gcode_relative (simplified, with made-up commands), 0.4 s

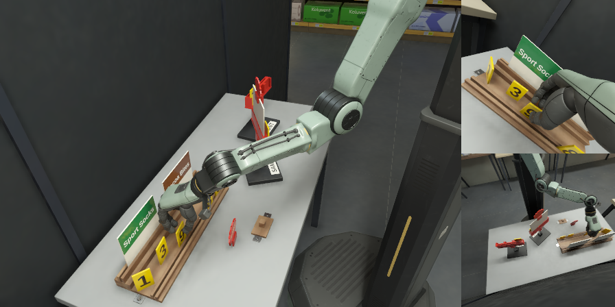R 289 604 79, 5 4 -100, 83 55 6, 19, tips 20 37 148, 31 74 150, 8 75 149, -14 48 80. Base. Camera -335 878 843, 63 -48 -62, -64 -77 -6

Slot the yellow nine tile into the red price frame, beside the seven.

G91 G1 X-0.4 Y0.2 Z-4.2 A0.0 B0.0 C0.0 S8.1
M100 (thumb) -0.4 3.2 0.0
M100 (index) -0.2 -6.4 0.1
M100 (middle) 0.0 -5.8 0.1
